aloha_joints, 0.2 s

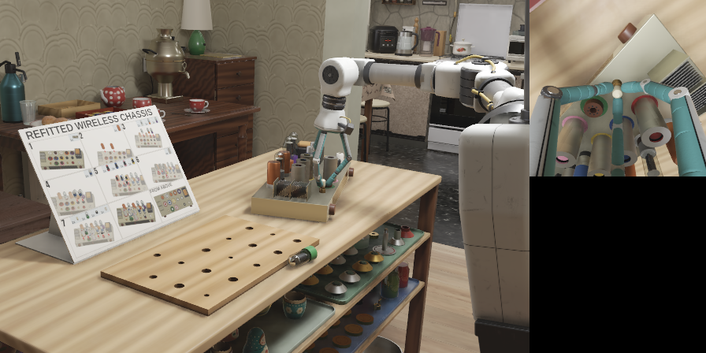R joints 113 68 -109 64 -84 83 145, 615 -556 80, 9 -2 -100, 86 51 7, 13, tips 0 -14 199, 11 6 199, -11 7 199. Torso joints 253. Base. Camera -106 875 548, 51 -81 -28, -84 -54 3
[1.967, 1.184, -1.904, 1.114, -1.461, 1.443, 2.523, 0.08, 0.000, -0.014, 0.199, 0.011, 0.006, 0.199, -0.011, 0.007, 0.199, 0.253, 0.000, 0.000, 0.000]

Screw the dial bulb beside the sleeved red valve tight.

[1.974, 1.178, -1.920, 1.111, -1.458, 1.440, 1.937, 0.08, 0.000, -0.013, 0.199, 0.011, 0.006, 0.199, -0.012, 0.007, 0.199, 0.254, 0.000, 0.000, 0.000]
